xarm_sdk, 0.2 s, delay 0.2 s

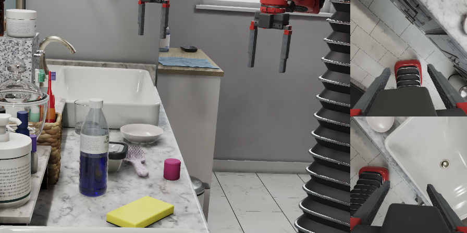R 480 -527 1182, 0 0 -100, 0 -100 0, 80. L 592 -56 1162, 0 0 -100, 0 -100 0, 80. Camera 1957 627 1400, -79 -56 -25, -59 80 7
right.set_servo_cartesian([479.7, -527.5, 1181.6, -180.0, 0.1, 0.1])
right.set_gripper_position(850)
left.set_servo_cartesian([591.6, -56.2, 1162.4, -180.0, 0.0, 0.0])
left.set_gripper_position(850)

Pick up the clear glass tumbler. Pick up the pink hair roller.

right.set_servo_cartesian([479.4, -527.8, 1171.7, -180.0, 0.1, 0.1])
left.set_servo_cartesian([591.3, -56.0, 1151.9, -180.0, 0.0, 0.0])
